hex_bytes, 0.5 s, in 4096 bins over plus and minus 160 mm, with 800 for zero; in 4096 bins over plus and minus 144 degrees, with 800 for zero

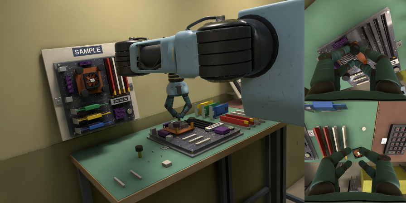R 405 224 1026, 0 100 0, 82 0 57, 16, tips 19 -16 131, 19 16 131, -19 16 131, -19 -17 131. L 76 275 936, 0 100 1, 100 0 10, 18, tips 18 16 131, 19 -18 131, -19 -6 127, -19 5 127. Base. Camera 350, -2 22 98, 99 11 0

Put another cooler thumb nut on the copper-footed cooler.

800800800800800800DB0800800800800800800800800800800800800866739802801802B6BF8780180F8027F37E680D800800800800800800800800800
